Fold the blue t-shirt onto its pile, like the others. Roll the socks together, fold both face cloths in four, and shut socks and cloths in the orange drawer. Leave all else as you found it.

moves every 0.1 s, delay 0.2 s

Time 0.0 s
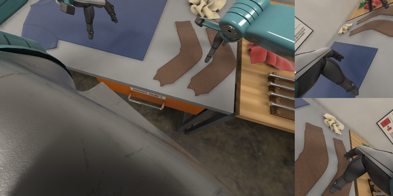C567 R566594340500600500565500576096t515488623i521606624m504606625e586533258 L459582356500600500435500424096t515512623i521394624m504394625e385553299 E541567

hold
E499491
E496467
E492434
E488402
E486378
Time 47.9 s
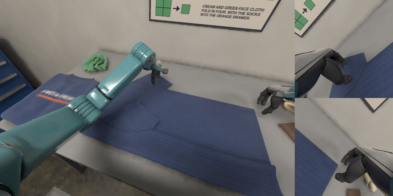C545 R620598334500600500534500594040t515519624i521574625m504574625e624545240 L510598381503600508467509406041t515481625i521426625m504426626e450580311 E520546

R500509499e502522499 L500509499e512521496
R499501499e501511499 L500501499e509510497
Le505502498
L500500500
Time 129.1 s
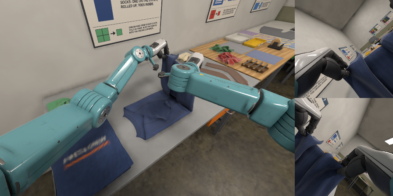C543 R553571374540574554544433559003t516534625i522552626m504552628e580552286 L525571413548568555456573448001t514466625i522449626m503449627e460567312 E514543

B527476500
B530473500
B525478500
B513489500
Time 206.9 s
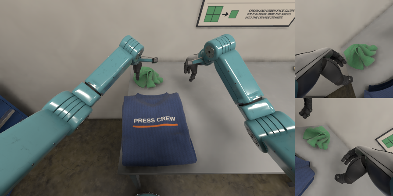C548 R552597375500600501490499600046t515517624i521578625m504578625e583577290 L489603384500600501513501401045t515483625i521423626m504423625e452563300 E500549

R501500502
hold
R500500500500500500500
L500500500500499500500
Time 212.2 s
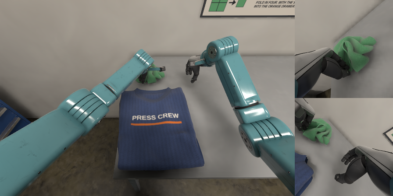C548 R553597372500600501491499600046t515517624i521578625m504578625e580581287 L493614384499600504522504403001t515464625i522449626m504446626e461565296 E500549

Lt501482494i498510496m500505497
Lt503467486i497519491m501509494
Lt506457477i497527485m501512492
hold
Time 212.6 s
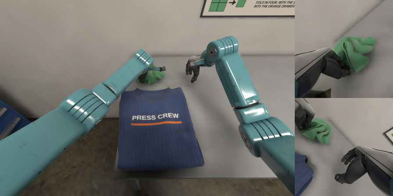C548 R553597372500600501491499600046t515517624i521578625m504578625e580581287 L493614384499600504522504403000t515459624i521453624m504451625e461565296 E500549

Lt506466480
hold
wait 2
L499502500t506471483i497519489m499509495
L499501500t503493495i499501498m499495499
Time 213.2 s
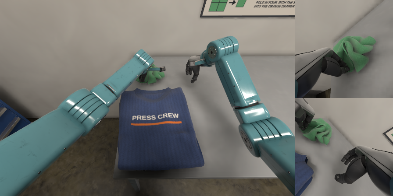C548 R553597372500600501491499600046t515517624i521578625m504578625e580581287 L493614384499600503522504403000t514452623i521454624m506452624e461565296 E500549

L499499500499500500500t502523503i501479502m499476502
L500498500t503531503i501467502m500475502e498495503
L500497500499500500500t503531503i500471501m500482501e497493503
L499496501t501518500i498476498m501487500e498494503
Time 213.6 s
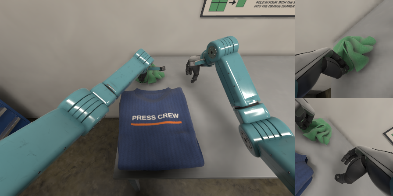C548 R553597372500600501491499600046t515517624i521578625m504578625e580581287 L493614384499600503522503403017t514467624i522437626m504433625e460564296 E500549

L500495501e499495502
L500495501499500500500i500498500e499495502
L500494501499499500500i501504501e500494502
L500495501i501506501e501493502
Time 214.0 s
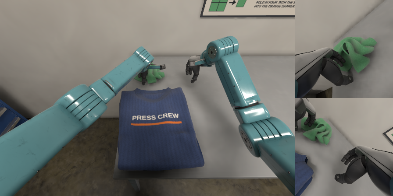C548 R553597372500600501491499600046t515517624i521578625m504578625e580581287 L493612384499600502523502403052t515485624i520415624m504421625e460561297 E500549

L500494502499499500500e502490501
L499494502e503490502
L499495503499499499500
L499494503500498499500
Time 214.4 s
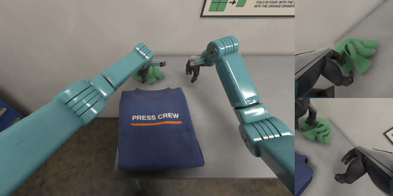C548 R553597372500600501491499600046t515517624i521578625m504578625e580581287 L493609385499600501524501403050t515486624i521421625m504420625e460559298 E500549

L499495503
L499496503500499500500
hold
hold
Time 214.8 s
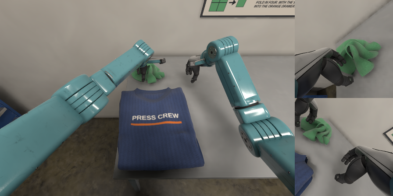C548 R553597372500600501491499600046t515517624i521578625m504578625e580581287 L492607386500600500526500403050t515486624i521421625m504420625e463554298 E500549

hold
L499500500
R500499500e500502502 L499499500e495502503
Re501506504 L500499500e490509506
R500499500e501510507 Le488516508
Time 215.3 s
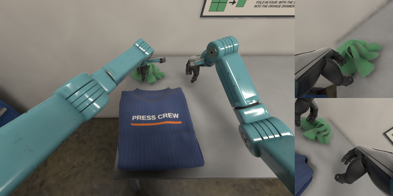C548 R553597372500600501491499600046t515517624i521578625m504578625e580581287 L492607386500600500526500403050t515486624i521421625m504420625e462554299 E500549

Re502512508 Le487519508
R500500500e501511509 L500499500e489517508
Re501510508 L500500500e492514507
R500501500 L500501500e496510505
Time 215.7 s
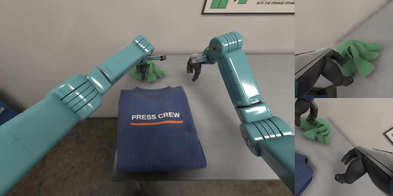C548 R553592370500600501491499600046t515517624i521578625m504578625e580580287 L492602384500600500526500403050t515486624i521421625m504420625e458555299 E500549

Le498505503
R500499500
L500500499
hold
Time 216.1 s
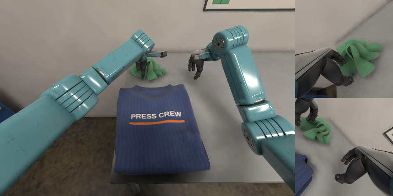C548 R553588368500600501491499600046t515517624i521578625m504578625e581579287 L492598382500600500526500403050t515486624i521421625m504420625e455555299 E500549

hold
L499501504499502500500t500498500i500502500m500503500
L497502509499505500500t500495500i500503500m500502500
L496503512500507500500t500498500i500502500e504489502
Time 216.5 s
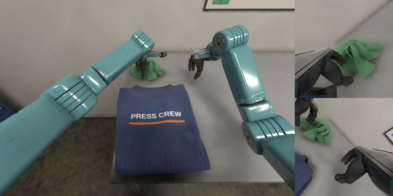C548 R553588368500600501491499600046t515517624i521578625m504578625e581579287 L492598383500600500525500403049t515485624i521421625m504421625e456555299 E500549

L496504513500508500500t500494500i500504500m500502500e504487501
L496505510500508500500t500501500i499500500m500501500e504491501
L498506506501506500500i500499500e502497501
L500506503501504500500e502499500
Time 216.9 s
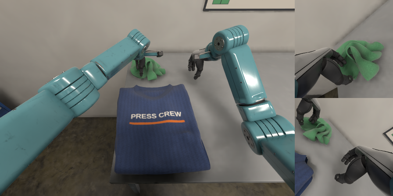C548 R553588368500600501491499600046t515517624i521578625m504578625e581579287 L490600387500600499514499401042t516481624i521425625m504423625e458550300 E500549

L500508502e504499499
L500509501e505501500
L500510501e505501499
L500509500e505500499
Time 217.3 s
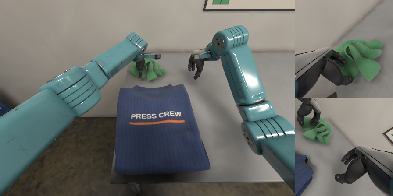C548 R553588368500600501491499600046t515517624i521578625m504578625e581579287 L490603388499600500511500401045t515483624i521423625m504423625e459550299 E500549

L499506500e504500500
L499504500e502500500
Le501501500
Lm499499500
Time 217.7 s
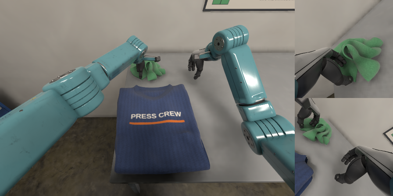C548 R553588368500600501491499600046t515517624i521578625m504578625e581579288 L490605389500600500511500401045t515483624i521423625m504424625e461550299 E500549

Li499500500
Lt500497500i499502500m500502500
Lt500495500i500505500m500504500
hold
Lt500495500i500504500m500504500
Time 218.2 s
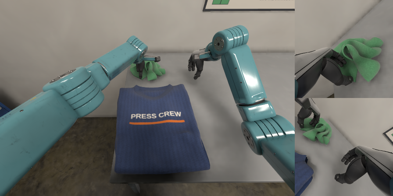C548 R553588368500600501491499600046t515517624i521578625m504578625e581579288 L490605389500600500510501401043t515483624i521424625m504425625e461550299 E500549

Lt500496500i500505500m500504501
Lt500496500m500504501
Lt500496500i500505500m500504500
Lt500495500i500505500m500505500
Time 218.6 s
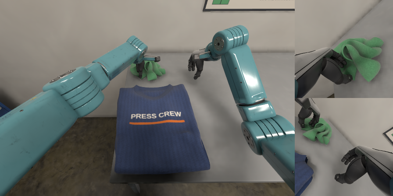C548 R553588368500600501491499600046t515517624i521578625m504578625e581579288 L490605389500600501511501401034t515478624i521429625m504429625e461550299 E500549

Lt500495500i500505500m500505500
Lt500495500i500505500m500505500
Lt500495500i500505500m500505500
Lt500495500i500505500m500505500
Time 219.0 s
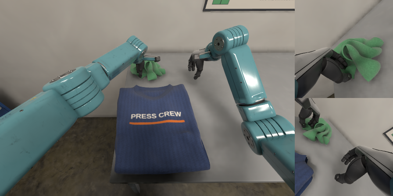C548 R553588368500600501491499600046t515517624i521578625m504578625e581579288 L490605389500600501511501401025t515474625i521433625m504434625e461550299 E500549

Lt500495500i500506500m500505500
Lt500495500i500506500m500505500
Lt500495500i500506500m500505500
Lt500494500i500507500m500505500
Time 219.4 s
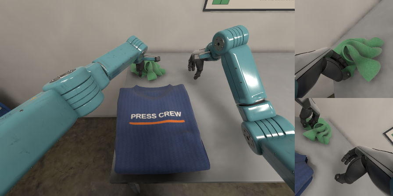C548 R553588368500600501491499600046t515517624i521578625m504578625e581579288 L490605389500600501511501401013t515468625i521440626m504441625e461550299 E500549

Lt500494499i500507499m500505500
Lt500493500i500508499m500505500
Lt500497499i500504499m500506500
Lm500506499
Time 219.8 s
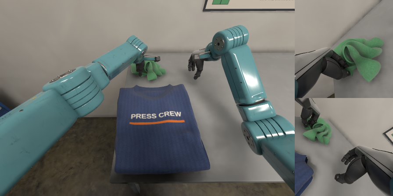C548 R553588368500600501491499600046t515517624i521578625m504578625e581579288 L490605389500600501511501401005t515465625i522445627m504446626e461550299 E500549

Lt501486496i499509497m501504498
Lt503470489i498517493m501508495
Lt505457480i497525487m501512493
Lt506454476i497528485m501514492
hold
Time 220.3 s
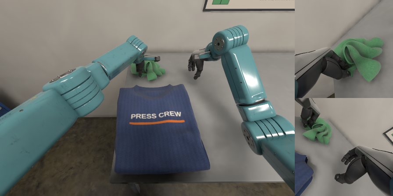C548 R553588368500600501491499600046t515517624i521578625m504578625e581579288 L490605389500600500511500401002t515465626i521449626m504448626e461550299 E500549

hold
hold
R495501502i500499500m500499500 L499502499
R489501503499498500500 L498500499500501500500
